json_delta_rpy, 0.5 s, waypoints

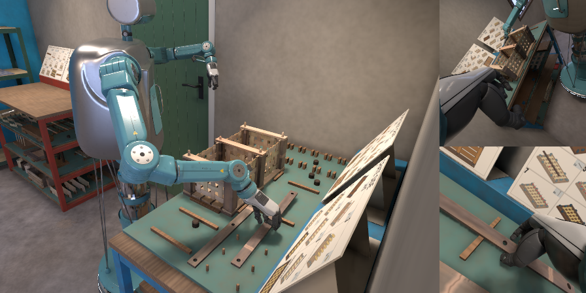R 500 -451 33, 15 16 -98, 73 -68 0, 24, tips 15 20 124, 15 74 125, 6 44 74. L 401 351 280, 0 0 -100, -24 97 0, 25, tips 17 -19 107, 17 -75 107, 6 -43 74. Base. Camera 239 -1161 655, 12 90 -43, 99 -13 2

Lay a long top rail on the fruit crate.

{"right": {"position": {"x": -0.1, "y": 0.0, "z": 0.4}, "rotation": {"roll": 0.2, "pitch": 0.0, "yaw": 0.2}, "grip": 0.14, "thumb": {"thumb_x": 0.1, "thumb_y": 7.1, "thumb_z": 0.0}, "index": {"index_x": 0.1, "index_y": -9.1, "index_z": 0.1}, "middle": {"middle_x": 0.0, "middle_y": 0.1, "middle_z": 0.2}}, "left": {"position": {"x": 0.1, "y": -0.1, "z": 0.3}, "thumb": {"thumb_x": -0.1, "thumb_y": 0.2, "thumb_z": 0.0}, "index": {"index_x": 0.0, "index_y": -0.1, "index_z": -0.1}, "middle": {"middle_x": 0.0, "middle_y": 0.1, "middle_z": -0.6}}}
